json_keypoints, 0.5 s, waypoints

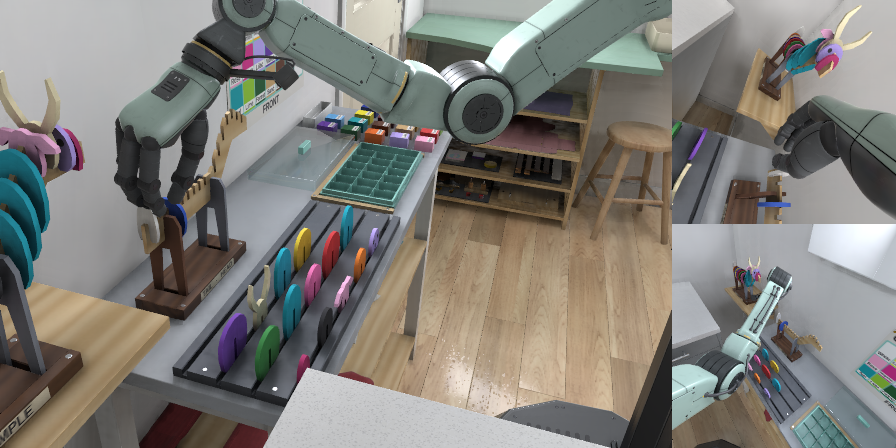R 728 364 204, 16 0 -99, 40 91 7, 14, tips 19 39 149, 31 73 150, 8 73 150, -13 48 80. Base. Camera 343 1002 580, 21 -84 -50, -97 -26 3
{"arm": {"points": [707.8, 363.5, 322.8, 720.6, 348.1, 203.2, 734.4, 379.5, 205.6], "thumb": [19.4, 39.3, 148.7], "index": [31.0, 72.7, 150.2], "middle": [8.1, 72.9, 150.3], "ring": [-13.2, 48.1, 79.6]}, "base": [0.0, 0.0, 0.000]}

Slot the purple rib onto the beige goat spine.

{"arm": {"points": [651.5, 410.4, 280.2, 653.0, 386.7, 161.3, 681.8, 405.4, 162.9], "thumb": [19.7, 38.6, 148.7], "ring": [-13.2, 48.2, 79.4]}, "base": [0.1, 0.0, 0.000]}
